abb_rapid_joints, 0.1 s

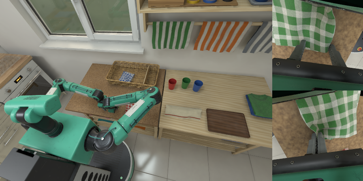R joints 90 32 -113 131 58 -76 14, 426 -96 15, 27 1 -96, 96 4 27, 3. L joints 76 22 -95 117 72 -87 8, 427 9 14, 3 -1 -100, -100 -4 -3, 60. Torso joints 541. Base. Camera -34 -526 1038, 55 23 -80, 25 -96 -11
T_ROB_R: MoveAbsJ [89.8,31.8,-113.5,131.3,57.6,-76.1,14.2], vmax, fine, tool0;
T_ROB_R: g_MoveTo 2.6;
T_ROB_L: MoveAbsJ [76.3,21.8,-95.1,117.0,71.9,-86.6,8.4], vmax, fine, tool0;
T_ROB_L: g_MoveTo 60.1;
Set_torso [541.4];
Set_base [0.0,0.0,0.0];

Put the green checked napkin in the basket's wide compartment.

T_ROB_R: MoveAbsJ [89.8,31.8,-113.5,131.1,57.6,-76.1,14.1], vmax, fine, tool0;
T_ROB_R: g_MoveTo 3.0;
T_ROB_L: MoveAbsJ [76.2,21.8,-95.2,116.5,71.9,-86.4,7.9], vmax, fine, tool0;
T_ROB_L: g_MoveTo 53.1;
Set_base [-0.1,-0.1,0.0];
